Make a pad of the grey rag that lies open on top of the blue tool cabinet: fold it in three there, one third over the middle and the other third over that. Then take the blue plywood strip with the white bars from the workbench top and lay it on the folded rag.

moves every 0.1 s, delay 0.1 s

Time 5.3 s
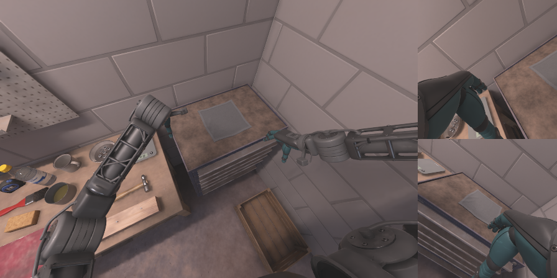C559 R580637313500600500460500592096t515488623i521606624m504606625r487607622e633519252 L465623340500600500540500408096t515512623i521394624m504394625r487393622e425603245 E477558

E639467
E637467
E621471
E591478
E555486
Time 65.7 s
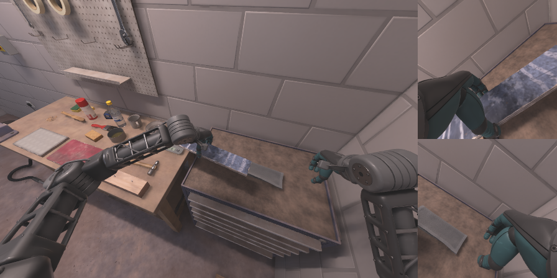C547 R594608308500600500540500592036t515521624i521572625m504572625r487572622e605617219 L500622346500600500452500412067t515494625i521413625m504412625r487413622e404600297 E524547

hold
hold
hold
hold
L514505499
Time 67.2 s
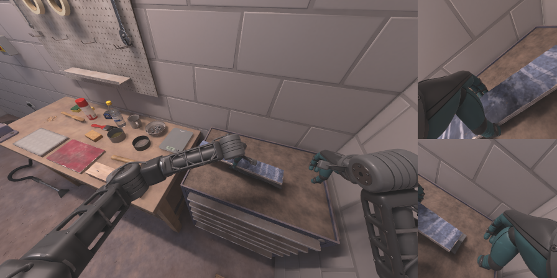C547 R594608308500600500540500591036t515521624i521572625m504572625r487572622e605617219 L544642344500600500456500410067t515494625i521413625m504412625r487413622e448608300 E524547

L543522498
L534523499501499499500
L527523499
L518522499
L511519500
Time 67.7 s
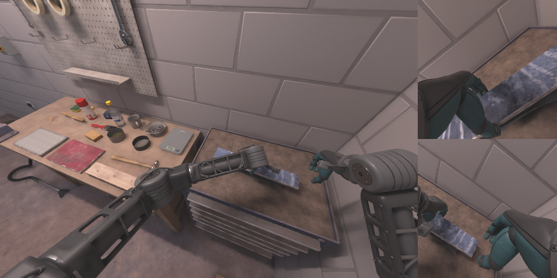C547 R594608308500600500540500592036t515521624i521572625m504572625r487572622e605617219 L563654343500600500457500410067t515494625i521413625m504412625r487413622e465609294 E524547

L505515500
L502511501
L500506500
hold
hold
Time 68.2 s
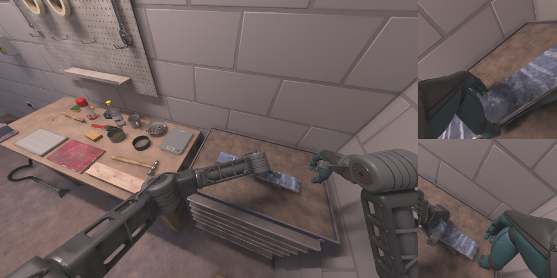C547 R594608308500600500540500592036t515521624i521572625m504572625r487572622e605617219 L565661343500600500457500410067t515494625i521413625m504412625r487413622e467611293 E524547

hold
L500500500t501481499i500510500m500505500r500502500
Lt500493501i500501501m500498500r500496501
Lt500507501i500493501m500490501r500492500
Lt499512500i500491500m500488500r500491499
Lt500513499i500489499r500491499
Lt500507498i500493499r500494500
Lt500501500
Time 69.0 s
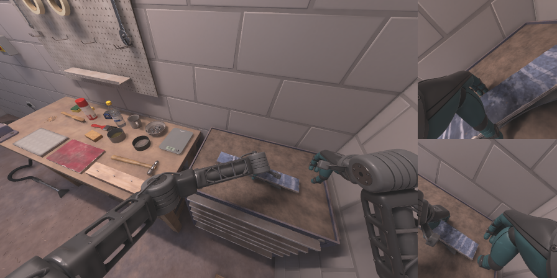C547 R594608308500600500540500592036t515521624i521572625m504572625r487572622e605617219 L565661343500600500457500410091t515507625i521401626m504400626r487401621e467611292 E524547

hold
L500499500
hold
L500492500
L500481500
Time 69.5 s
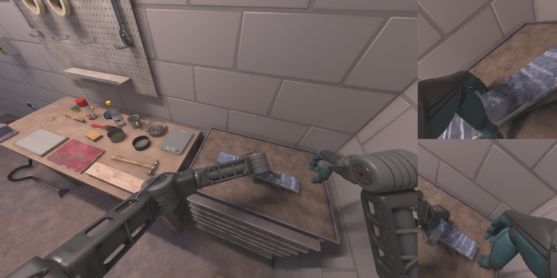C547 R594608308500600500540500592036t515521624i521572625m504572625r487572622e605617219 L565661343500600500457500410092t515506625i521399625m504400625r487399622e467611293 E524547

L498471500
L494467499
L484467495e482491512
L471469491
L460473489
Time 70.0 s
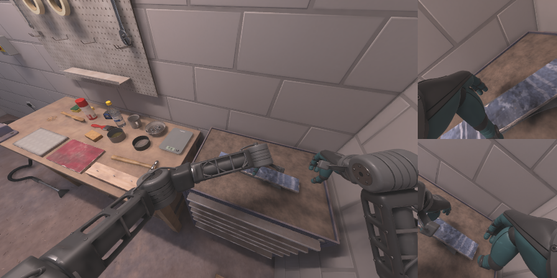C547 R594608308500600500540500592036t515521624i521572625m504572625r487572622e605617219 L561645342501600501457501410092t515506625i521399625m504400625r487399622e459607298 E524547

L455476486
L453478485
L453478485
L457480487
L466484490e469496502
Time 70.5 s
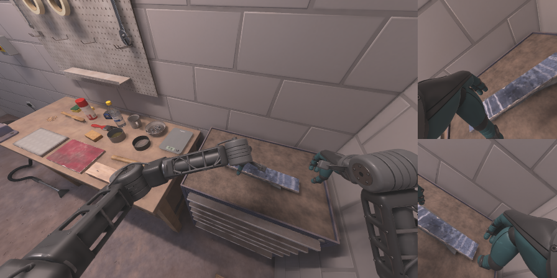C547 R594608308500600500540500592036t515521624i521572625m504572625r487572622e605617219 L537632334501600501457501410092t515507625i521399625m504400625r487399622e436608301 E524547

L479490493e481495502
L491496497
hold
L500500500
hold
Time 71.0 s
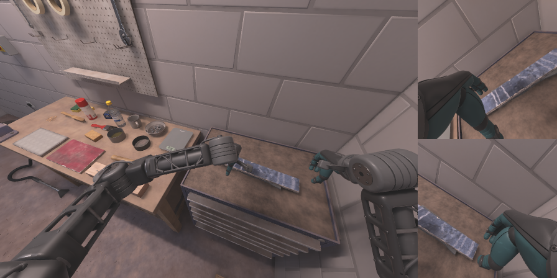C547 R594608308500600500540500592036t515521624i521572625m504572625r487572622e605617219 L530628332501600500457500410092t515506625i521399625m504400625r487399622e431607301 E524547

hold
hold
hold
hold
hold
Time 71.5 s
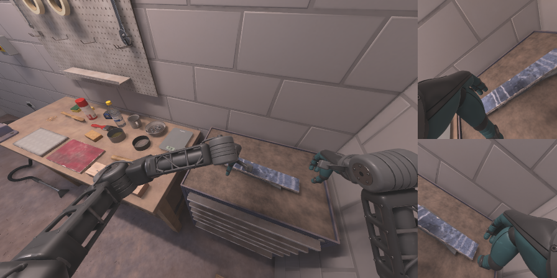C547 R594608308500600500540500592036t515521624i521572625m504572625r487572622e605617219 L530628332500600500457500410092t515506625i521399625m504400625r487399622e431606301 E524547

hold
hold
hold
hold
hold
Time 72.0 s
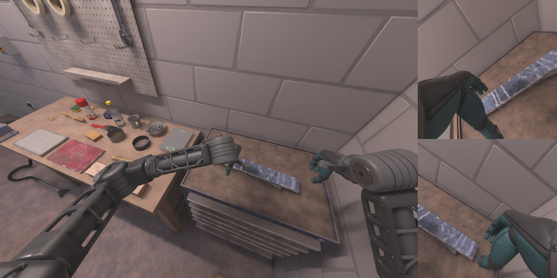C547 R594608308500600500540500592036t515521624i521572625m504572625r487572622e605617219 L530628332500600500457500410092t515506625i521399625m504400625r487399622e431606301 E524547

done
